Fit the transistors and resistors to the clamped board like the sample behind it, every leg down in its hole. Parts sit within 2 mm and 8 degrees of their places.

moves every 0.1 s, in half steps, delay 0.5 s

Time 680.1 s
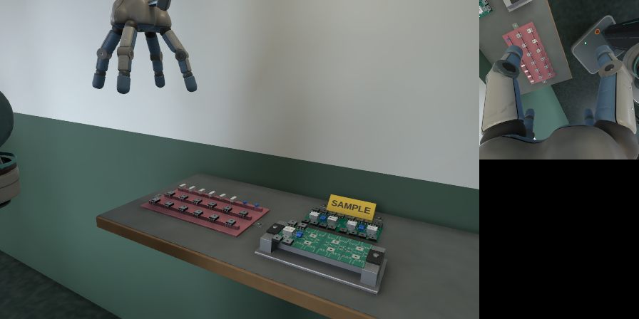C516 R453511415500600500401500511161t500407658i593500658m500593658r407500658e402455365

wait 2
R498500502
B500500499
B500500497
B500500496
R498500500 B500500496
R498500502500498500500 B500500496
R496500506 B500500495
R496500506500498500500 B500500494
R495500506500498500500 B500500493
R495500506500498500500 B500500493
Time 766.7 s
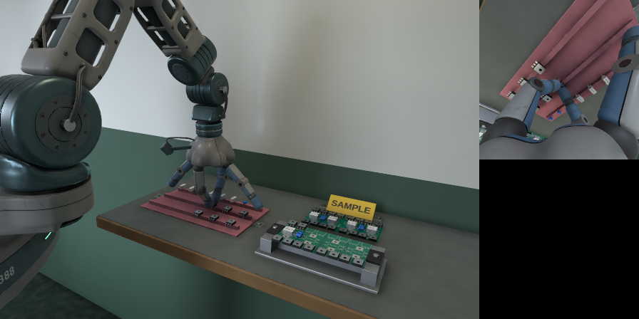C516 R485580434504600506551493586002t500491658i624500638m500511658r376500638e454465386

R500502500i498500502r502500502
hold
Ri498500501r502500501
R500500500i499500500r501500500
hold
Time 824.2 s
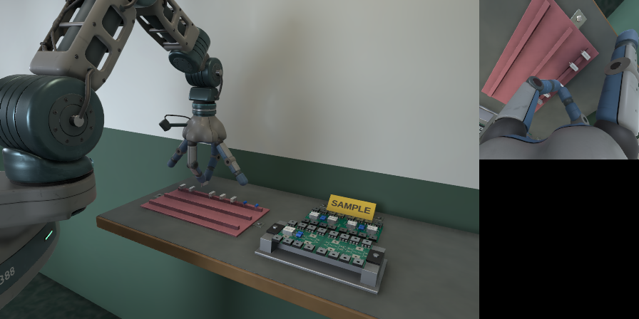C516 R480571453500600500558500582000t500490657i619500643m500510657r381500643e451468399

R575500414500570500500
R575500412500570500500
R577500414500568500500
R577500414500566500500
R575500414500562500500
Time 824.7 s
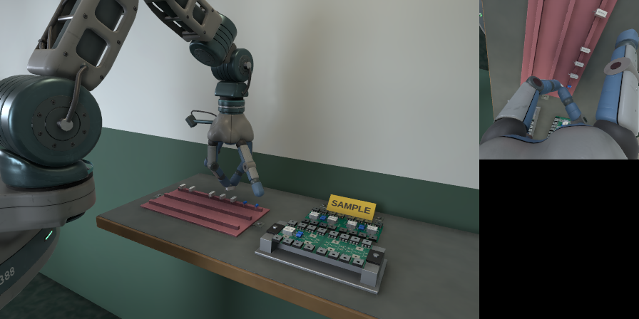C516 R498567432500600500589500546000t500490657i619500643m500510657r381500643e457465386

R573500416498558498500
R564502427498546498500
R555504437500534500500
R544506450500524500500
R535510461500516498500
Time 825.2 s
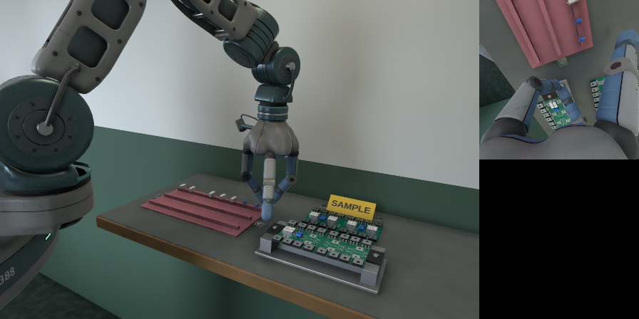C516 R518567409499600500599501484000t500490657i619500643m500510657r381500643e465466376

R520512478500508498500
R507512491
R502508498
hold
hold
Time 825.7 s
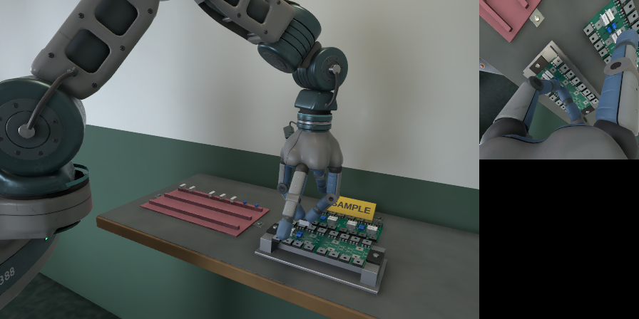C516 R533568392499600500587500451000t500490657i619500643m500510657r381500643e474469368

hold
R500504500
R500508500
R500510500
R500508500
R500506500
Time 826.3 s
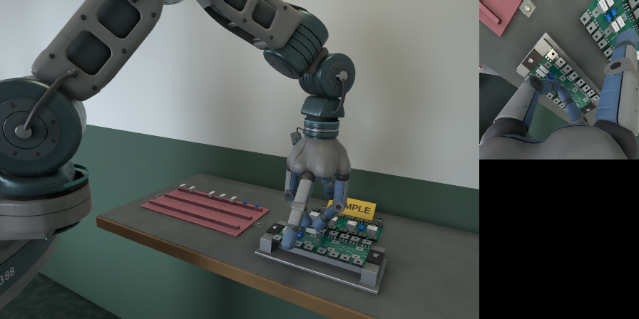C516 R535571389500600500586500449000t500490657i619500643m500510657r381500643e476471367

R500504500
hold
R500502500
hold
hold
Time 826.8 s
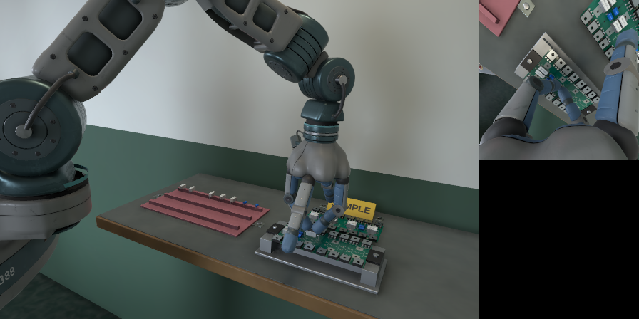C516 R535572389500600500586500449000t500490657i619500643m500510657r381500643e476471367

R500502500
R500504500
Rt500500499i501500499m500499499r499500499
Rt500496500i503500497m500503499r497500497
Rt500494500i505500496m500506500r495500496
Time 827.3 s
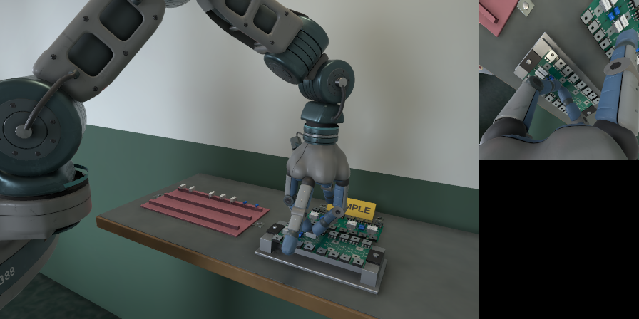C516 R535573389500600500586500449000t500490657i619500643m500510657r381500643e477472368

hold
hold
hold
Rm500501500
R500498500
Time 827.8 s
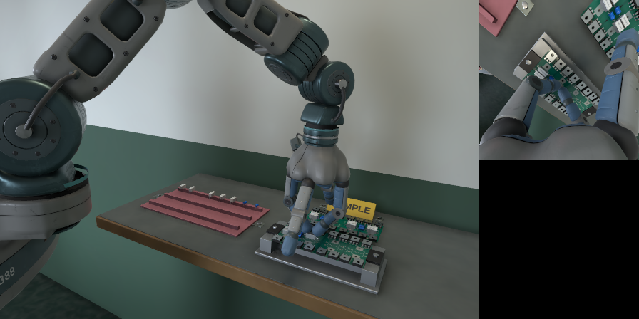C516 R535574389500600500586500449001t500489657i620500642m500510657r380500642e477472368

R500492500
R498486502
R489478513500498500500
R478476526500492500500t500493500m500507500
R465478543500480500500
R454486556500470500500
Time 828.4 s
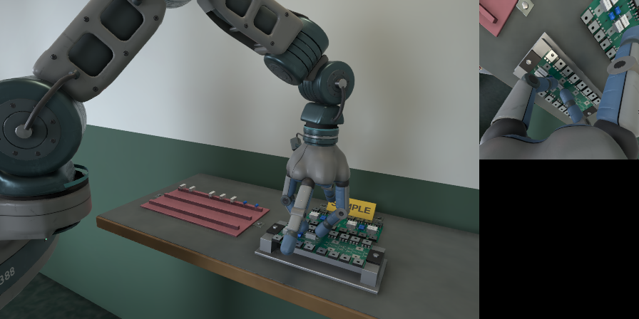C516 R535573389500600500586500449013t500484657i624500638m500516657r376500638e477472368

R441492569500458500500
R434496580500446502500
R432498582500436502500e472494528
R432500584500432500500e474496530
R432500582500430500500
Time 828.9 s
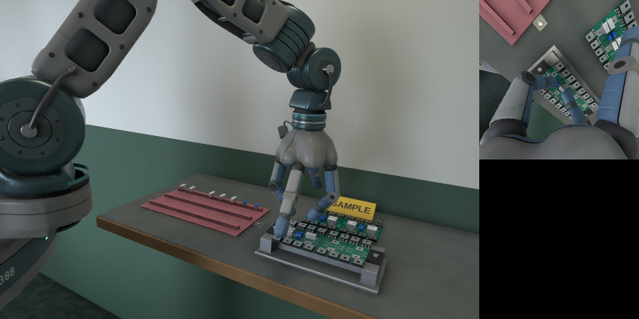C516 R530568396500600500591500458024t500478657i624500638m500521657r376500638e472469369

R431500584500428500500
R430500582500428500500
R432500582500430502500
R432500582500436502500
R434504580500442500500
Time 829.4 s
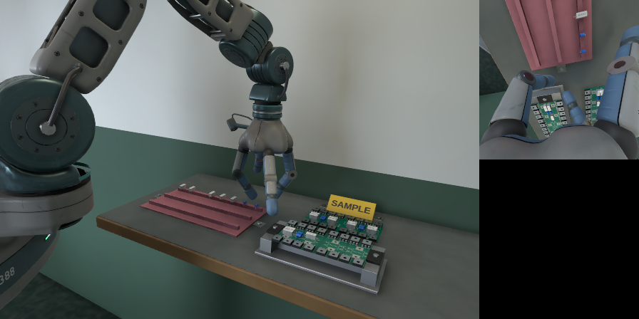C516 R514567415500600500600500505026t500477657i624500638m500523657r376500638e464466377

R442508571500452500500
R453514558500464500500
R465522541500476500500
R476526528502484500500
R489524513502492500500
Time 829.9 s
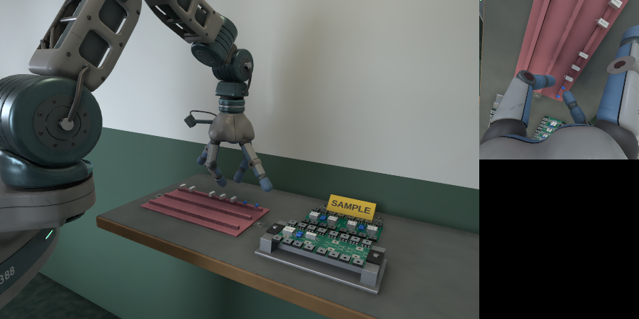C516 R494568440500600500573500569026t500477657i624500638m500523657r376500638e457466388

R496516504
R500508500
hold
hold
hold
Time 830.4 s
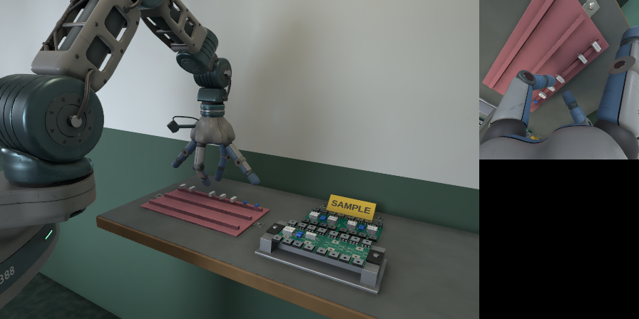C516 R484573452500600500552500586026t500477657i624500638m500523657r376500638e454469398

R500508500m500498499
R500518500500498500500t500501500i498500502m500497499r502500501
R500520500t500504500i500500499m500496500r500500499
R500516500r499500499
R500510498t500504501m500497501
R500506500t500501500m500499500r499500500
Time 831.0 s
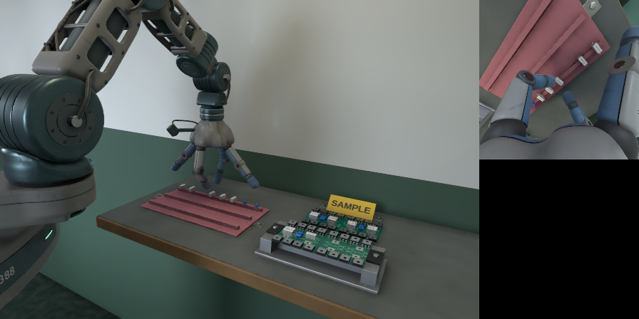C516 R484574452500600500552500586026t500477657i624500638m500523657r376500638e454470399

Rt500502499i498500502m500497499r504500503
Rt500502499i499500500m500497499r501500501
Ri498500502m500497499r503500503
Rt500503501i501500499m500497501r498500498
Rt500503501m500497501
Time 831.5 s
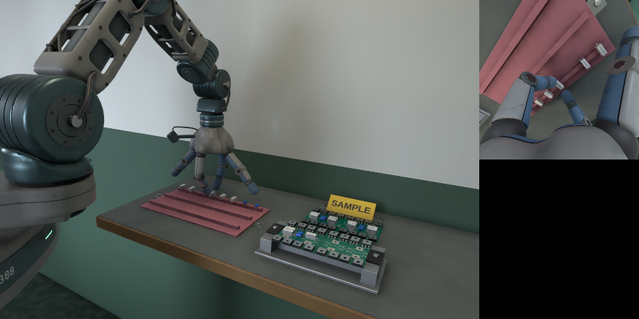C516 R484578452500600500551500586019t500481657i624500638m500519657r376500638e455472401

Rt500504501m500497501
Rt500505500m500495500
Rt500506500m500495500
Rt500506500m500495500
hold
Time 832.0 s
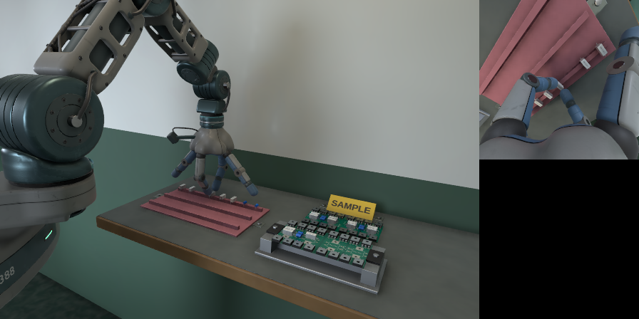C516 R484579452500600500551500586012t500484657i623500639m500515657r378500640e455472401

Rt500502498i499500501m500496498r501500501
Ri498500502r503500502
Ri497500503r503500503
Rr504500503
R500502498i498500502r505500504
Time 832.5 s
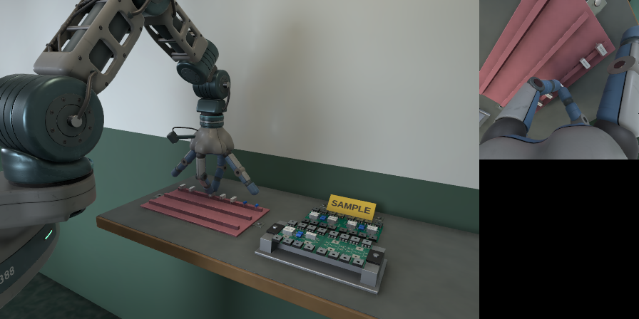C516 R484578452500600500551500586000t500491658i624500638m500510658r376500638e455472401

hold
hold
R500500500
R500498500
R500496500
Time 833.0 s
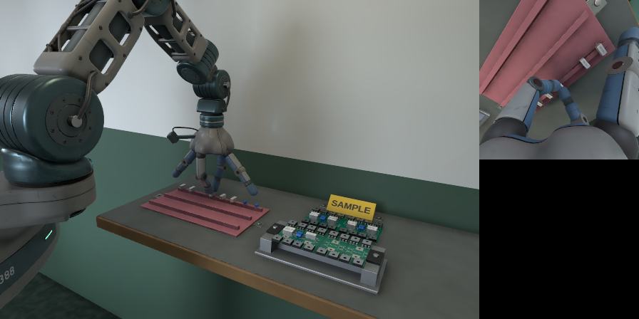C516 R484578452500600500551500586000t500491657i621500641m500510658r379500641e455472401

R500488500
R502480498
R507470489500506500500
R516462479500514500500
R531462461500522500500
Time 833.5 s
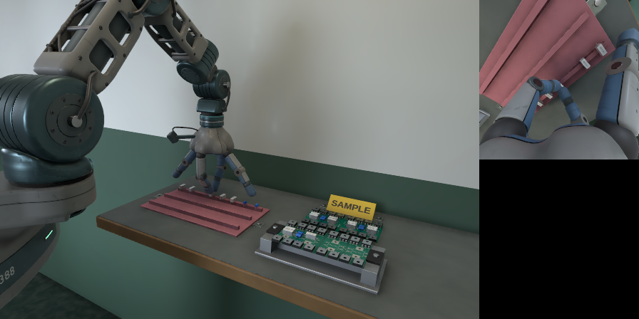C516 R484578452500600500551500586000t500491657i620500642m500510658r383500644e455472401

R544468444500532502500
R556480427500546502500
R564490419498556500500
R566496416498562500500
R566500416500566500500
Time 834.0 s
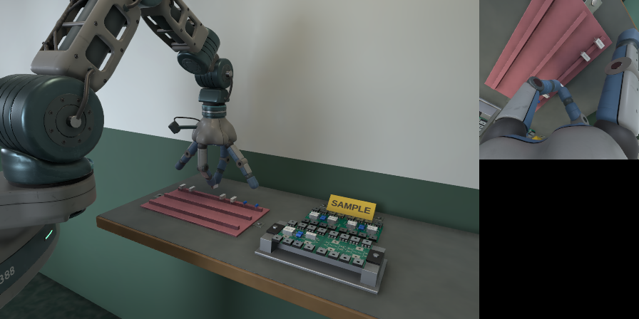C516 R486571449501600500557499582000t500491657i620500642m500510658r383500644e454469397

R565500414500570500500
R565500414500570500500
R566500416500570500500
R566500416500568500500
R565500414498564498500
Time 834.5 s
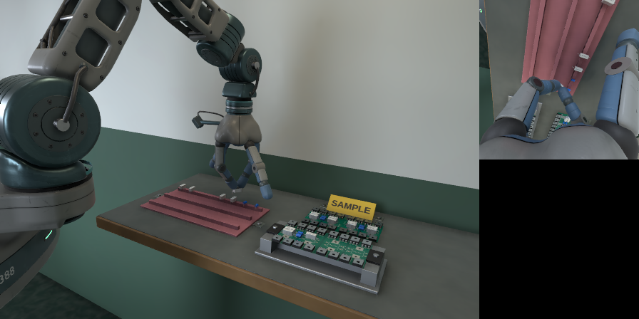C516 R502567429500600500588500547000t500491657i620500642m500510658r383500644e459466385

R564500419498556498500
R556502427500546500500
R549504438500536500500
R538506451500524498500
R529510464500516498500
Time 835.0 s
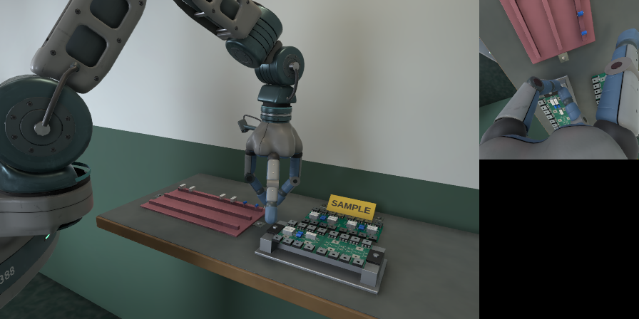C516 R519567406500600500599500484000t500491657i620500642m500510658r383500644e466466374

R516512479
R507512491
R500506498500500500500
R500502500
hold
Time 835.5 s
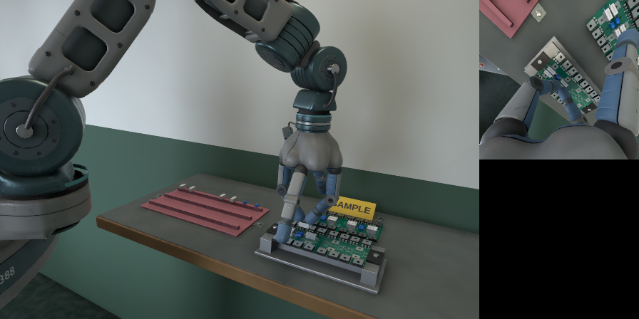C516 R532568389500600500587500451000t500491657i620500642m500510658r383500644e473468367

hold
R500506500
R500510500
R500510500
R500508500
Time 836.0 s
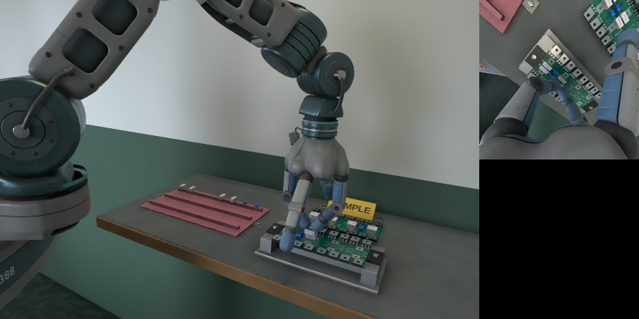C516 R534570387500600500586500449000t500491657i620500642m500510658r383500644e475470366

hold
R500504500
hold
hold
hold
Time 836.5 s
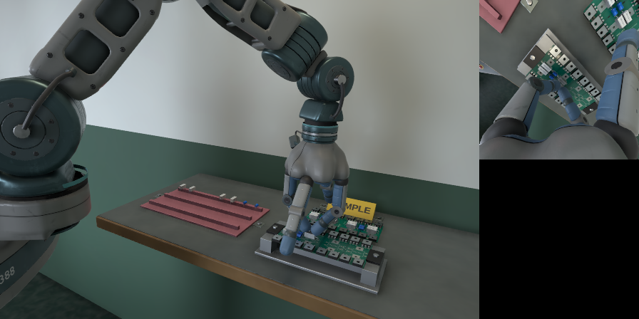C516 R534572387500600500586500449000t500491657i620500642m500510658r383500644e476470366

R500502500
R500504500r501500501
Rt500500499m500499498r499500499
Rt500496500i503500498m500503499r495500496
Rt500494501i504500496m500506500r493500494
Rt500494501r494500495
Rt500496500
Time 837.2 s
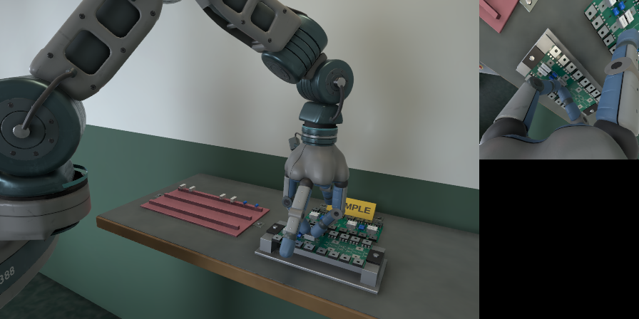C516 R534573387500600500586500449000t500491657i620500642m500510658r383500644e476471366

hold
hold
hold
hold
hold
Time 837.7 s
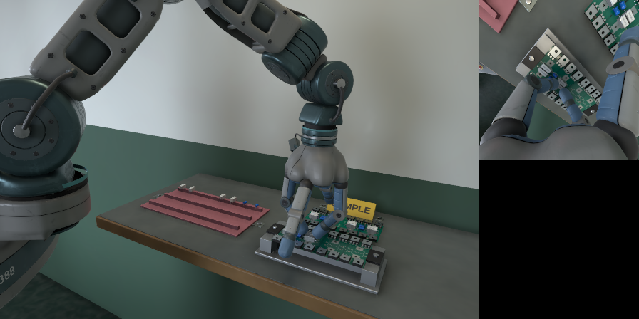C516 R534573387500600500586500449010t500486658i623500639m500514657r378500639e476471366

R500492500
R498484502
R493478511
R489478517
R493486513
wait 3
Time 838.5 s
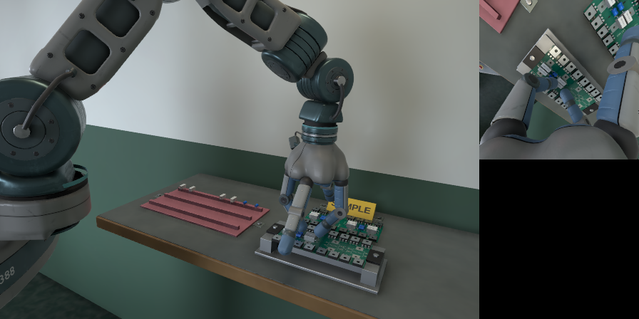C516 R534572388500600500586500449013t500484657i624500638m500516658r376500638e475470366

Rt500500501m500501500
Rt500489504m500511503
Rt500464508m500536508
Rt500449506m500561504
Rt500441497m500565496
